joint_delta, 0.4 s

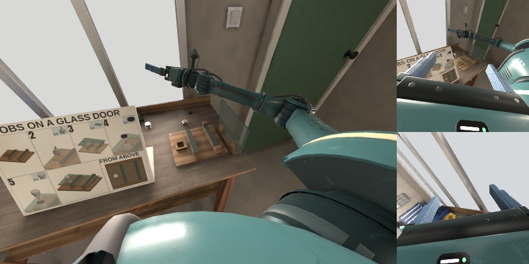R joints 66 48 -64 91 4 -7 -91, 678 -168 326, 85 53 10, 53 -78 -33, 110. L joints 26 49 57 137 -54 93 3, 245 267 444, 54 -82 -18, -84 -54 -9, 110. Torso joints 355. Base. Head -28 44. Camera 102 -39 508, 64 -34 -69, -47 -88 0

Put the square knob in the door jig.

R570481318501654249432500 B500500500 E501500
